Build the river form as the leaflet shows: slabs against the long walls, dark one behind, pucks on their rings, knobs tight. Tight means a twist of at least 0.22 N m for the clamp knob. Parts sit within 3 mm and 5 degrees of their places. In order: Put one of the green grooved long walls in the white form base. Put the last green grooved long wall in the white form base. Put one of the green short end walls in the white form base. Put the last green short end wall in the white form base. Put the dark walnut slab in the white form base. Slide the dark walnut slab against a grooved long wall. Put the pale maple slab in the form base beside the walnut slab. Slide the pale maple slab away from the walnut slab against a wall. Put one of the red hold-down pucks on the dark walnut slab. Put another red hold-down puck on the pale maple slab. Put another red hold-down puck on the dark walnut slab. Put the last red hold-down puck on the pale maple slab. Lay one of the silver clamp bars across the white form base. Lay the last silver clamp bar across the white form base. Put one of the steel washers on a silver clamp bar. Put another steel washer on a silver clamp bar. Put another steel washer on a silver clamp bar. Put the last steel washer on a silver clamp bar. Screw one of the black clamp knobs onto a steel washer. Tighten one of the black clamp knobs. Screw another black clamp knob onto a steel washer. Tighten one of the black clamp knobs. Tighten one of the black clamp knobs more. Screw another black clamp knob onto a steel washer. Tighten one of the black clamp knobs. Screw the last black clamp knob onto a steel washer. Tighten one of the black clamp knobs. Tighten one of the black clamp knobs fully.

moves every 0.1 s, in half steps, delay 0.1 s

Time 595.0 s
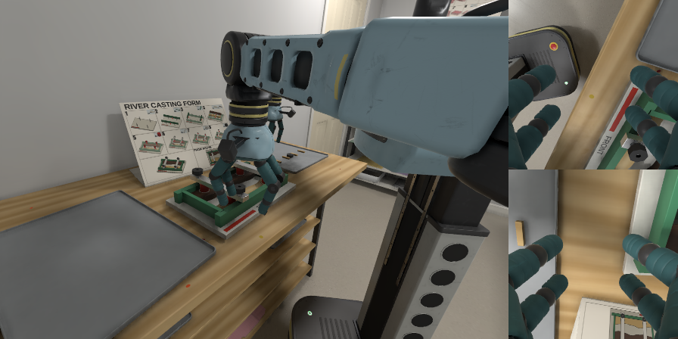C523 R518563470499600499454499411045t519469631i519530631m481530631r481470631e581510516 L497554338500600500405500532055t519536631i519464631m481464631r481536631e539505274

R549534582502422499500e590494502
R562542591502412501500e605492498
R572548598502404501500e614490492
R578550603502400499500e612486484
R579550601502398499500
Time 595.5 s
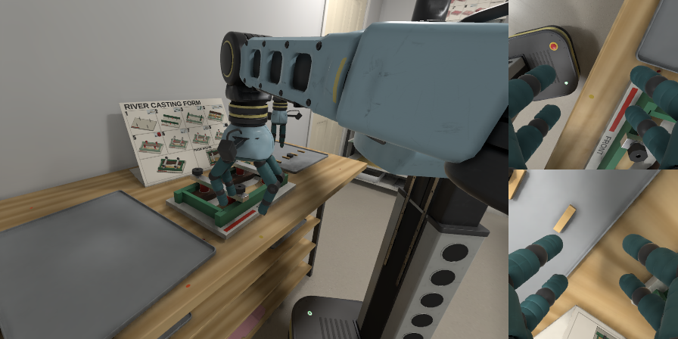C523 R527570486499600500502500400045t519469631i519530631m481530631r481470631e597509516 L497554338500600500405500532055t519536631i519464631m481464631r481536631e539506274

R574548598502402499500
R563540580502418499500
R548528562502438499500
R530516535502462499500
hold
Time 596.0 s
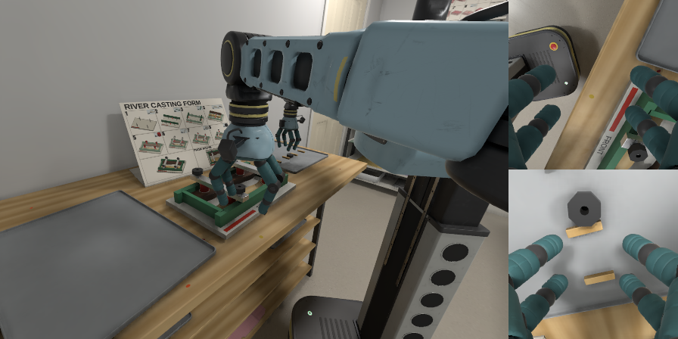C523 R541579505500600499562500421045t519469631i519530631m481530631r481470631e615505512 L497554338500600500405500532055t519536631i519464631m481464631r481536631e538506274

hold
hold
hold
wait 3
R499500498
R499500496
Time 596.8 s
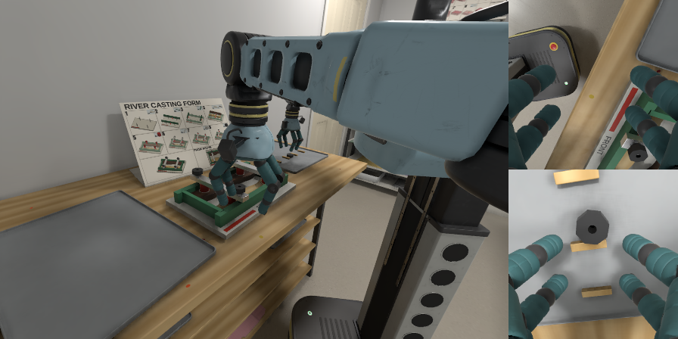C523 R542580506500600500566500425045t519469631i519530631m481530631r481470631e615505511 L497554338500600500405500532055t519536631i519464631m481464631r481536631e538506274

hold
hold
hold
hold
R502512499
R502526499
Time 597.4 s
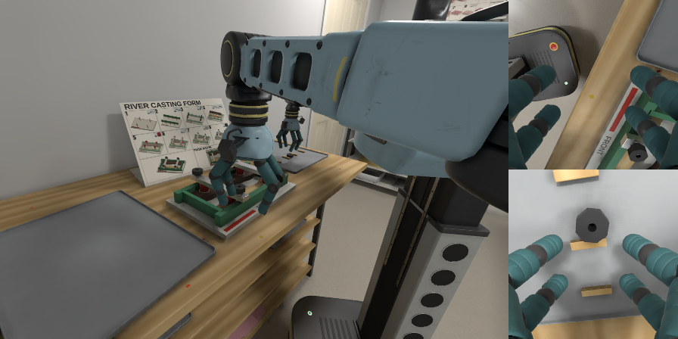C523 R542580506500600500566500425045t519469631i519530631m481530631r481470631e615505512 L497554338500600500405500532055t519536631i519464631m481464631r481536631e538506274

R502542499
R502550499
R504546499
R502534499t500506500i500494500m500493500r500506500
R504520499501500502500t500511500i500489500m500489500
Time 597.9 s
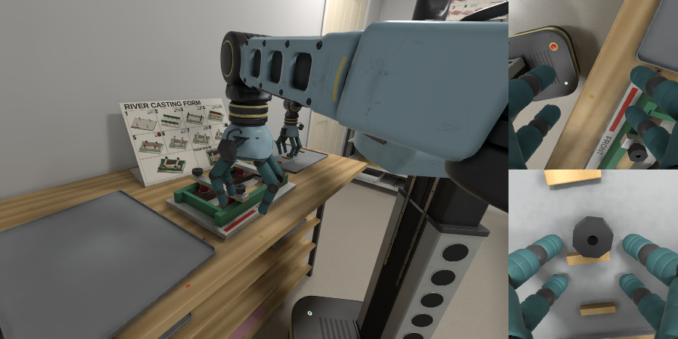C523 R542589506501600500566500425042t519471631i519529631m481529631r481471631e612505513 L497554338500600500405500532055t519536631i519464631m481464631r481536631e539506274

R502510499t500505500i500495500m500494500r500506500
Rt500506500i500494500m500494500r500506500
R501502498t500504498i500494498m500494498r500506498
Rt500513496i500481494m500482494r500517494
Rt500519492i500471487m500474487r500526488
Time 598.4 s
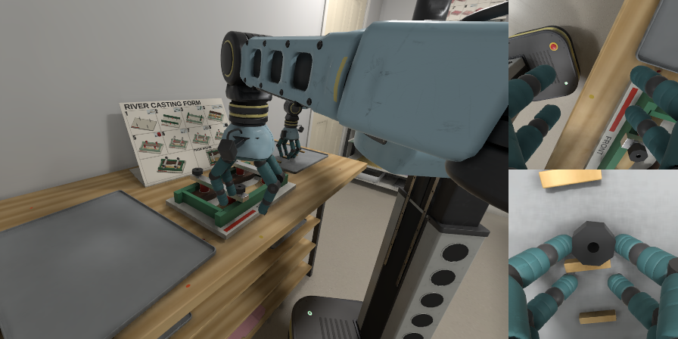C523 R542590506500600500566500425027t519479631i519522631m481516630r481483630e612505513 L497554338500600500405500532055t519536631i519464631m481464631r481536631e539506274

Rt500518493i500473488m500479490r500521491
R502498499t500515495i500476491m500492497r500508497
R502492499t500511497i500480493m500499500r500501500
R502482499t500509497i500483494m500501501r500499501
R501462498t500508498i500486495m500503501r500497501e517504495
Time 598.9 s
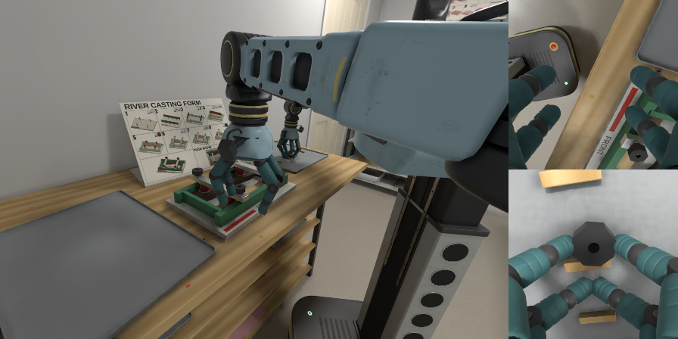C523 R542590506500600500566500425026t519479630i519522631m481506626r481492626e612505513 L497554338500600500405500532055t519536631i519464631m481464631r481536631e538506274

R502446499t500507498i500488496m500504501r500496501
R502440499t500506499i500489497m500504502r500495502
R502446499m500504502
R501464498t500507498i500488496m500501500r500499500
hold
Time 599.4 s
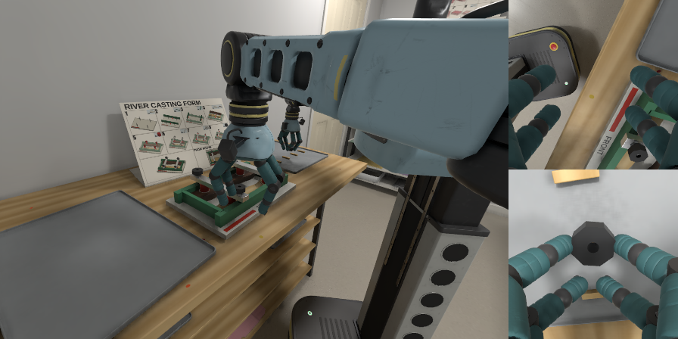C523 R542580506499600500566501425027t519479631i519522631m481511628r481487628e616505511 L497554338500600500405500532055t519536631i519464631m481464631r481536631e539506274

R502492499
hold
R502498499t500508498i500486496m500498500r500502500
Rt500509497i500485495m500498499r500502499
R497496490500494500500m500498499r500502499
R488488478500486500500m500499500r500501500
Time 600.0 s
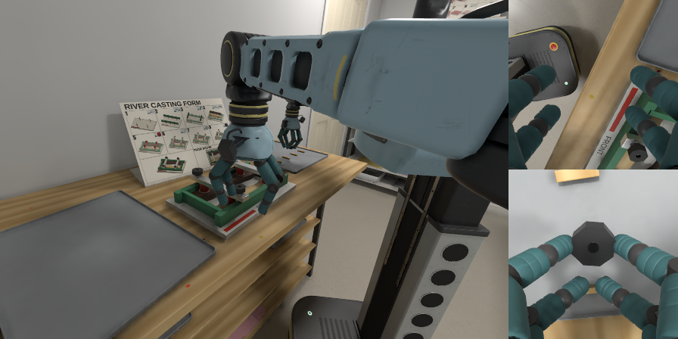C523 R542579506500600500566500425026t519479631i519522631m481509627r481489627e616505511 L497554338500600500405500532055t519536631i519464631m481464631r481536631e539506274

R473476454500472500500t500508498i500486496m500500501r500500501
R455464425500456500500
R442454402500440500500t500507498i500487496m500501500r500499500
R435446389500432500500i500488496m500502500r500498500
R431444384500428500500t500506499i500489497m500503501r500497501
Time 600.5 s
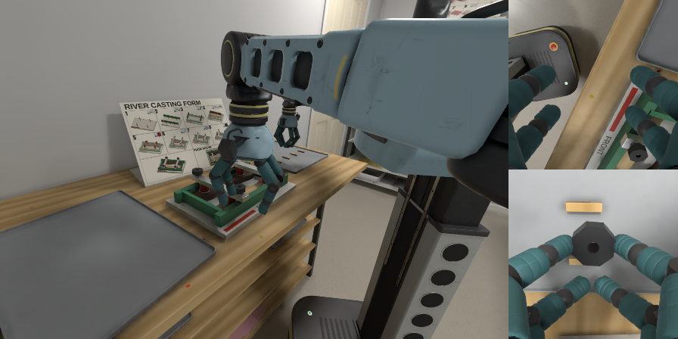C523 R534573494500600500583500444027t519479631i519522631m481509627r481489628e605507515 L497554338500600500405500532055t519536631i519464631m481464631r481536631e538506274

R431442382500428500500
R432446386498430501500t500507498i500488496m500501500r500499500
R438452393498434501500
R448464402498442501500t500507498i500489497
R464476412498450501500i500489496
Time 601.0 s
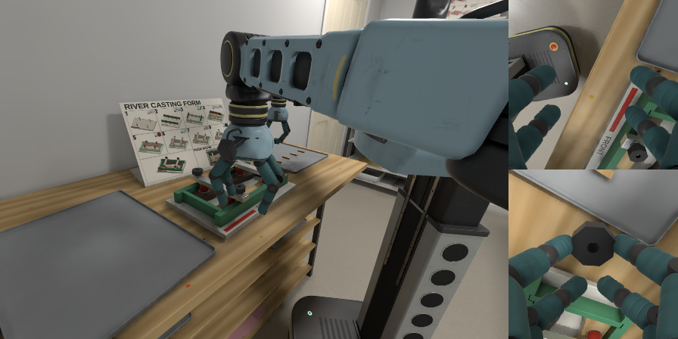C523 R520563472500600500599500488027t519479631i519522631m481511628r481487628e580510516 L497554338500600500405500532055t519536631i519464631m481464631r481536631e539506274

R481488408498448501500t500508498i500487496m500498500r500502500
R498496393498440501500i500486495r500502499
R508498371501432502500t500509497m500498499r500502499e397504466
R515498359501426502500t500508498i500487496m500499500r500501500e387508452
R518498354500424500500i500488496m500501500r500499501e379504438
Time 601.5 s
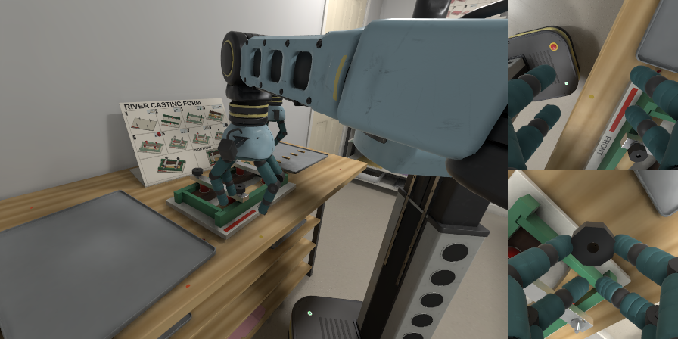C523 R517561451500600500596500528026t519479631i519521631m481509627r481489627e561512511 L497554338500600500405500532055t519536631i519464631m481464631r481536631e539506274

R520500352498422501500t500507498e380508425
R521502357498424501500i500489497m500502501r500498501e385506413
R519504366498428501500
R516510392498442501500t500506498i500490497
R511520427498462501500m500501500r500499500
